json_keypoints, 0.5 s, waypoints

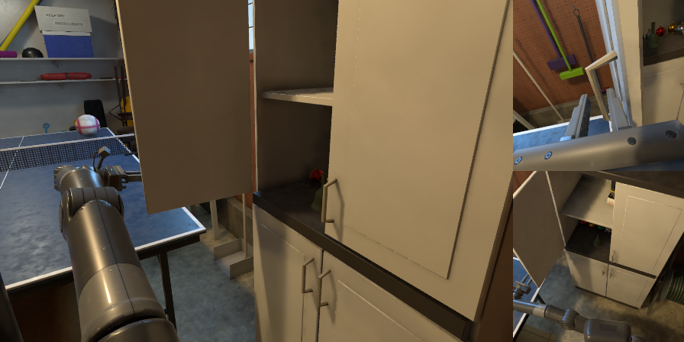R 234 809 1024, 99 0 -16, 0 -100 0, 27. Camera 34 -214 1362, 50 80 -32, 85 -53 -2
{"arm": {"points": [115.4, 808.9, 1043.4, 233.8, 833.0, 1024.2, 233.9, 785.7, 1024.0]}}

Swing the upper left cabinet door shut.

{"arm": {"points": [131.8, 809.2, 1040.7, 250.1, 833.5, 1021.3, 250.3, 786.2, 1021.1]}}
